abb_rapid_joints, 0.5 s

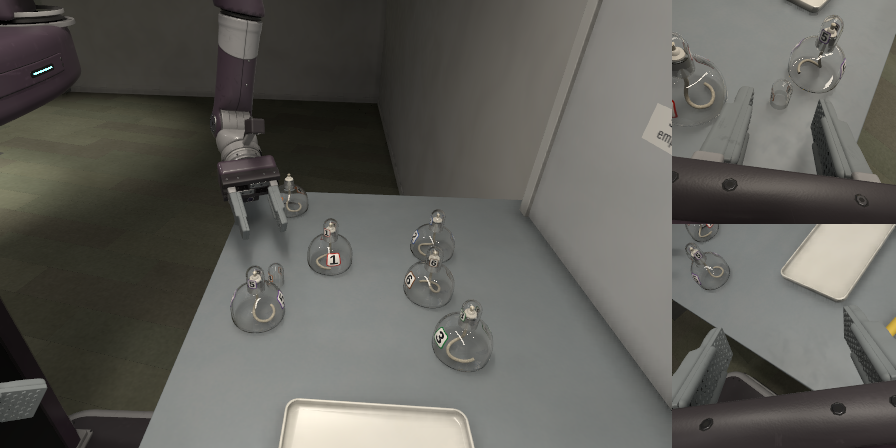R joints 61 45 33 108 80 54 -2, 331 -309 158, 59 57 -57, 65 -76 -8, 94. L joints 20 64 40 86 -80 -65 168, 399 101 71, 37 -81 -45, -91 -42 0, 50. Torso joints 876. Camera 512 -432 423, 0 84 -54, 100 2 3
T_ROB_R: MoveAbsJ [60.8,45.2,33.1,107.7,79.7,53.9,-1.7], vmax, fine, tool0;
T_ROB_R: g_MoveTo 94.0;
T_ROB_L: MoveAbsJ [20.2,64.2,40.5,86.0,-80.5,-64.6,168.1], vmax, fine, tool0;
T_ROB_L: g_MoveTo 49.9;
Set_torso [875.8];

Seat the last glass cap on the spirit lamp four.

T_ROB_L: MoveAbsJ [11.2,72.1,38.7,78.4,-72.4,-65.8,170.2], vmax, fine, tool0;
